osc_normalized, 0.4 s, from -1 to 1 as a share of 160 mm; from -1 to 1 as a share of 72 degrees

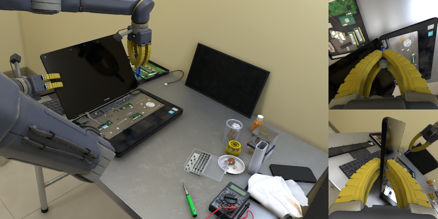R 487 269 899, 89 35 -28, 45 -76 47, 10. L 820 206 904, 5 0 -100, -11 -99 0, 0. Camera 19 -612 1428, 65 53 -54, 68 -72 11

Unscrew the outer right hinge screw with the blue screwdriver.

[0.000, 0.000, 0.000, 0.000, 0.000, 0.000, 0.87, 0.005, -0.002, 0.025, 0.000, 0.000, 0.000, 0.99]
